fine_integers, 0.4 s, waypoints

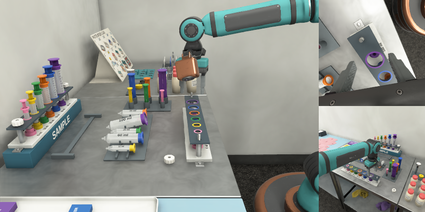R 509 -258 105, 1 1 -100, -79 62 0, 65. Camera 941 641 430, -29 -88 -36, -94 33 -4
50912,-25816,10472,-13701,28153,128,6543

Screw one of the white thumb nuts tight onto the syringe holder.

44297,-41925,7522,-8989,30051,47,6543
